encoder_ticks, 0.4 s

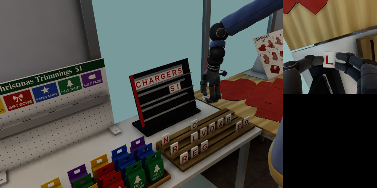R joints 89 64 -119 109 -56 -17 -18, 665 -462 51, 16 -2 -99, -86 49 -15, 30, tips 0 -28 158, 15 25 160, -15 25 160. Torso joints 843. Camera 78 490 627, 69 -58 -43, -67 -74 -9
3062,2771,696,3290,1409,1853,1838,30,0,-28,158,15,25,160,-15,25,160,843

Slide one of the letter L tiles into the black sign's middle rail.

3039,2796,716,3330,1437,1783,2022,15,0,-25,157,15,22,159,-15,22,159,847
